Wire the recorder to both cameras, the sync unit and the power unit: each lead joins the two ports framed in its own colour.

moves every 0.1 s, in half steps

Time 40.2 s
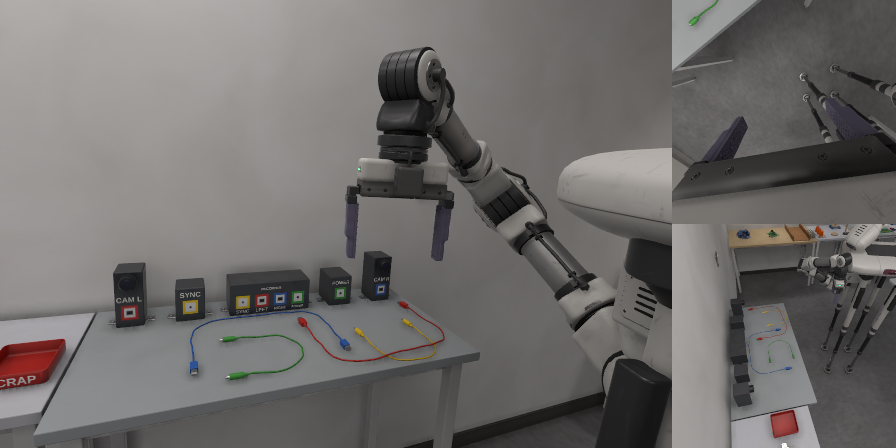C511 R521533372500600500600500510110e580518426

hold
B503502503
B512506510
B525512520
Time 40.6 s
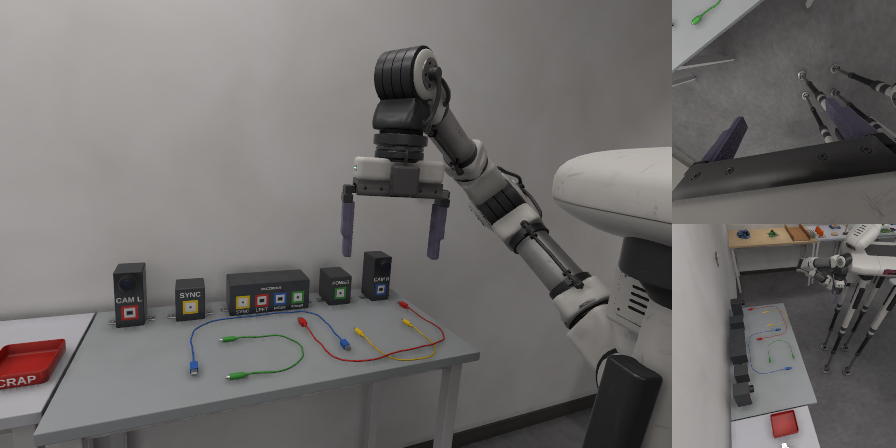C511 R519533373499600500599501511110e578518427

B538518529
B548523537
B554527543
B558529547
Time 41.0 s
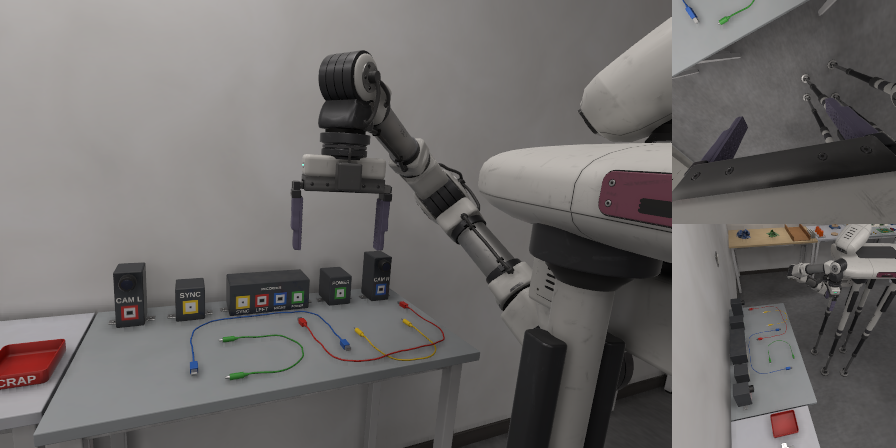C511 R499533381499600500598500522110e555518440

B559530547
B557529546
B552527542
B545523536
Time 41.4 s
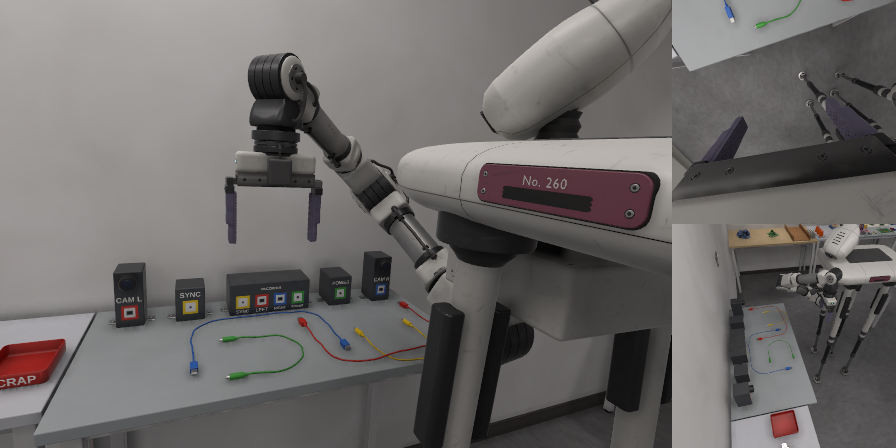C511 R475533387500600500594500534110e522518453

B535517528
B523511519
B510505509
hold
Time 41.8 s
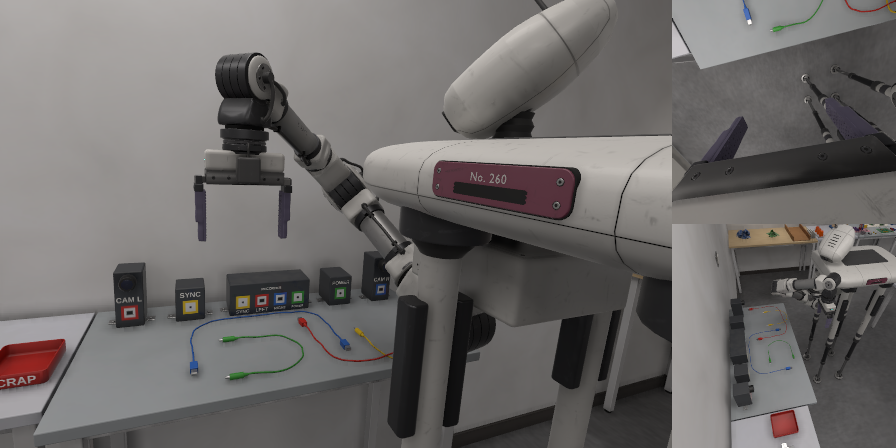C511 R466533388500600500592500539110e506518457

hold
hold
hold
hold
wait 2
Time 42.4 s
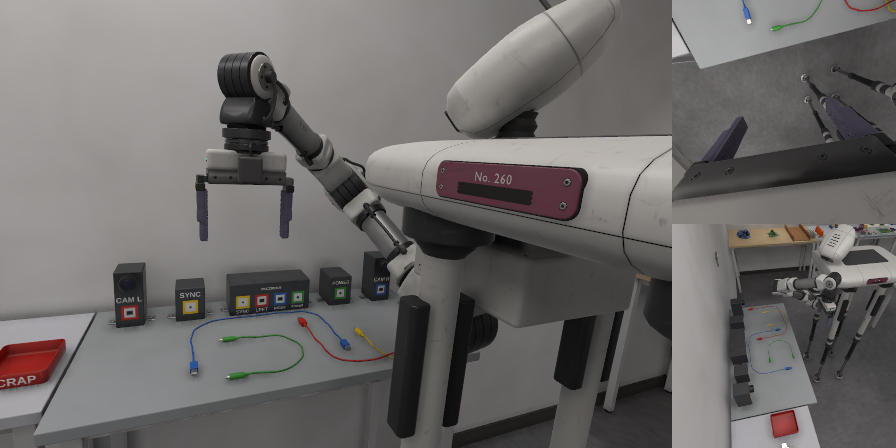C511 R467533388500600500592500538110e507518457

R500494500e500494500
R500480500e500480500
R500464500e500464500
R500450500e501454497
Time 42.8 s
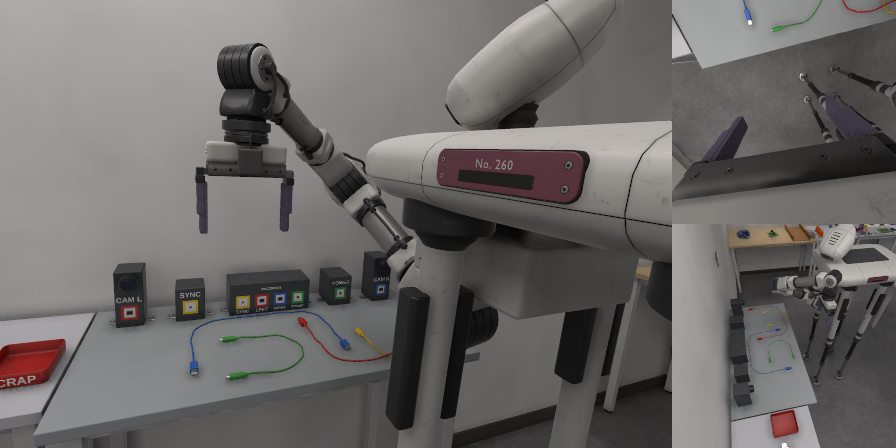C511 R466529388500600500592500538110e507515457

R500448500e501452497
R500450500e501454497
R500456500e499456498
R500458500e500458500
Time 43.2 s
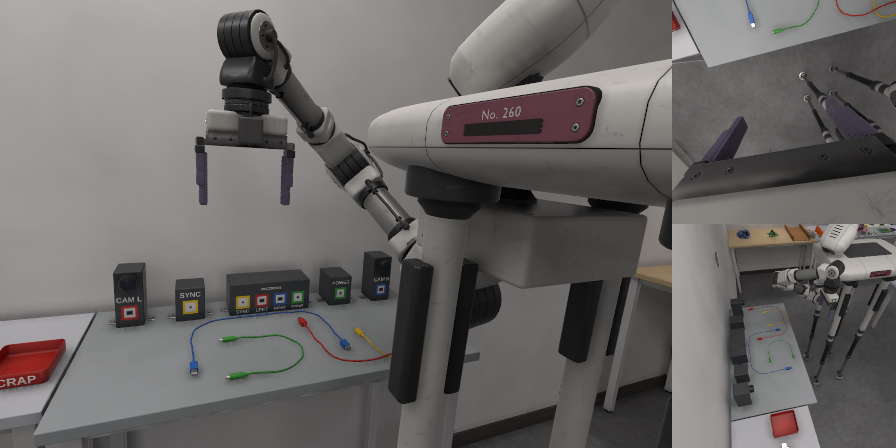C511 R466519388500600500592500538110e507505456

R500458500e500458500
R500460500e500458500
R500458500e500458500
R500460500e500458500
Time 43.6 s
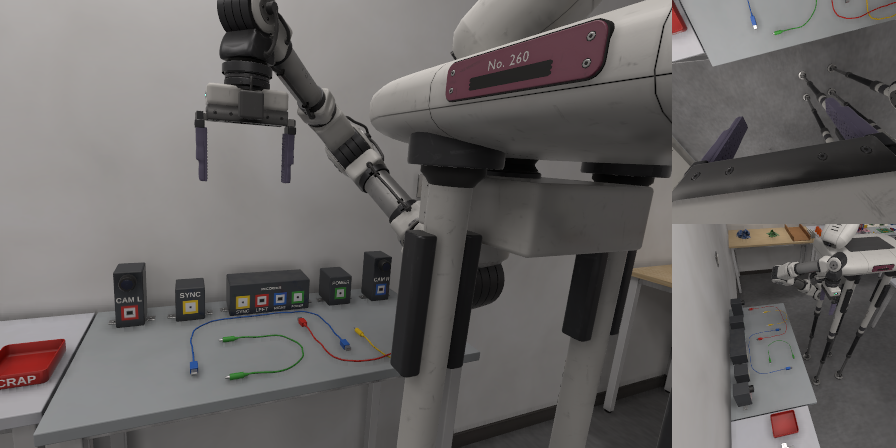C511 R467510388500600500592500538110e507496456

R500462500e498460501
R500474500e499466506
hold
hold
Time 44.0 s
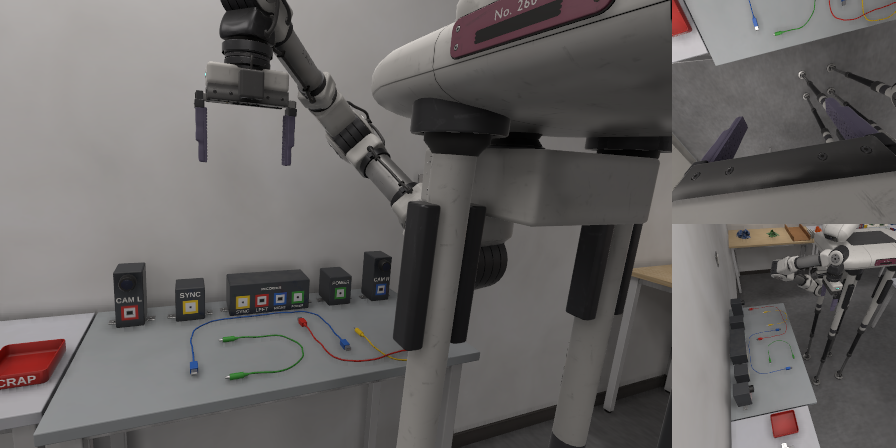C511 R466505388500600500592500538110e507490457

hold
hold
hold
E497503
E481521
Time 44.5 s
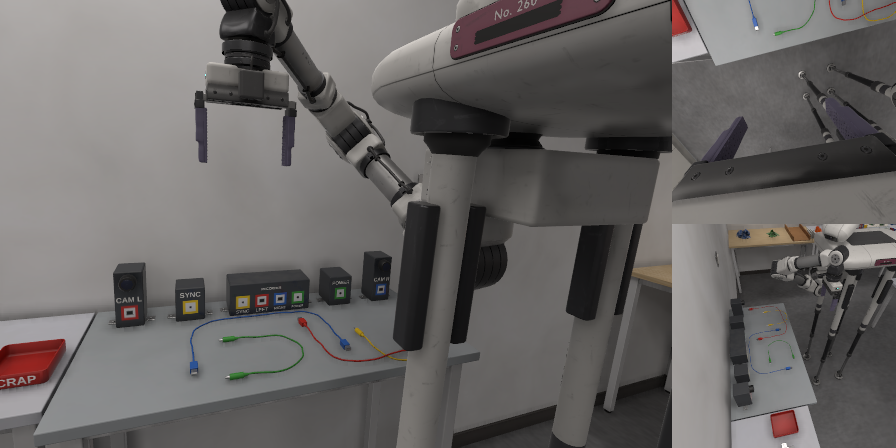C511 R467505388500600500592500538110e507490457

E455549
E432574
E426581
E442563
